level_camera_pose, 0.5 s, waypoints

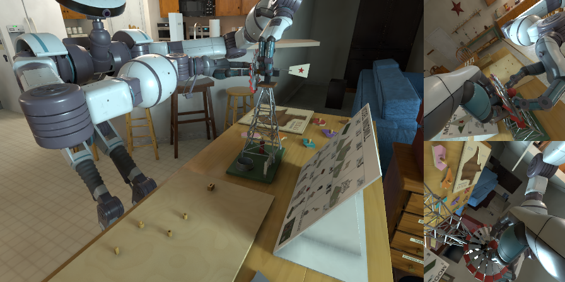R 127 162 897, 90 -2 -43, 43 2 90, 35, tips 22 30 153, 34 86 154, 9 86 155. L 185 152 867, -2 100 -6, 43 6 90, 21, tips 23 -36 153, 29 -77 154, 6 -78 155. Camera 491, -1 44 90, 100 2 0
R532540474590498457543502590035t500500500i500500500m500500500 L546538467498600494543506590021t500500500i500500500m500500500

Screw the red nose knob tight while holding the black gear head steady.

R532541475590500457522586546036t500499500m500501500 L546538467498600494543507590006t502483495i500511496m500505498
